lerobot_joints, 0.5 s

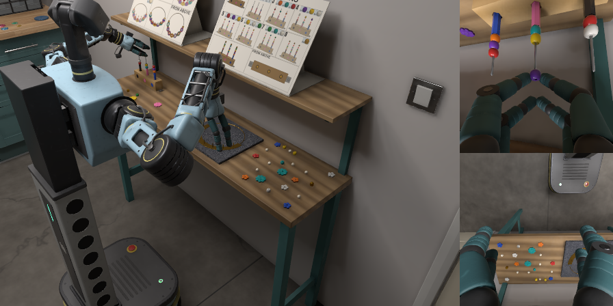R joints 66 110 -30 136 124 -108 -54, 250 -350 1072, 0 0 -100, 0 100 0, 112, tips 19 -66 131, 19 66 131, -19 66 131, -19 -66 131. L joints 43 76 -34 63 -65 50 42, 598 570 979, 80 -24 -55, 28 96 0, 9, tips 18 11 131, 19 -14 131, -19 -7 129, -19 7 129. Torso joints 637. Base. Camera -362 -1108 1706, 55 60 -58, 74 -67 1
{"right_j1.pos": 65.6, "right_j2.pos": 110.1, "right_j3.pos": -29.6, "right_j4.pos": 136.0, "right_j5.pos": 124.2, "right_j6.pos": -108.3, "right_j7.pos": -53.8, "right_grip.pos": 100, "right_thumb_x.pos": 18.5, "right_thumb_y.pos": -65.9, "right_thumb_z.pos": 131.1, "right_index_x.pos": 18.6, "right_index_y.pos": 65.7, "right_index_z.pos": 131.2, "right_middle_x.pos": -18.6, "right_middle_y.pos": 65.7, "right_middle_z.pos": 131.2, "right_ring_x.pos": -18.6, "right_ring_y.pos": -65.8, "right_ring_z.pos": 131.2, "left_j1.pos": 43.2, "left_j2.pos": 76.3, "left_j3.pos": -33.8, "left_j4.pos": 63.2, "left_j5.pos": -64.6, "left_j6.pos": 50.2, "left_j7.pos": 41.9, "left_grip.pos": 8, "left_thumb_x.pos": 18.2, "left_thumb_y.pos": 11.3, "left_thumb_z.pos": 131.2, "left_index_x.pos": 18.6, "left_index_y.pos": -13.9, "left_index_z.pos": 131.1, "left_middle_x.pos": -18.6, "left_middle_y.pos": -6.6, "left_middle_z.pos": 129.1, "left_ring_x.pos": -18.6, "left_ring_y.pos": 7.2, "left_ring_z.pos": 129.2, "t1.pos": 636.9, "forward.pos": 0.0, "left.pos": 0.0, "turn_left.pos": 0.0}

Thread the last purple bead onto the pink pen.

{"right_j1.pos": 65.6, "right_j2.pos": 110.1, "right_j3.pos": -29.6, "right_j4.pos": 136.0, "right_j5.pos": 124.3, "right_j6.pos": -108.4, "right_j7.pos": -53.8, "right_grip.pos": 100, "right_thumb_x.pos": 18.5, "right_thumb_y.pos": -65.8, "right_thumb_z.pos": 131.2, "right_index_x.pos": 18.6, "right_index_y.pos": 65.7, "right_index_z.pos": 131.2, "right_middle_x.pos": -18.6, "right_middle_y.pos": 65.7, "right_middle_z.pos": 131.2, "right_ring_x.pos": -18.6, "right_ring_y.pos": -65.7, "right_ring_z.pos": 131.2, "left_j1.pos": 41.8, "left_j2.pos": 76.1, "left_j3.pos": -33.7, "left_j4.pos": 62.9, "left_j5.pos": -63.6, "left_j6.pos": 49.2, "left_j7.pos": 40.7, "left_grip.pos": 0, "left_thumb_x.pos": 18.0, "left_thumb_y.pos": 7.2, "left_thumb_z.pos": 130.2, "left_index_x.pos": 20.6, "left_index_y.pos": -7.9, "left_index_z.pos": 129.2, "left_middle_x.pos": -18.6, "left_middle_y.pos": -6.6, "left_middle_z.pos": 129.2, "left_ring_x.pos": -18.6, "left_ring_y.pos": 6.9, "left_ring_z.pos": 129.3, "t1.pos": 636.8, "forward.pos": 0.0, "left.pos": -0.1, "turn_left.pos": 0.0}
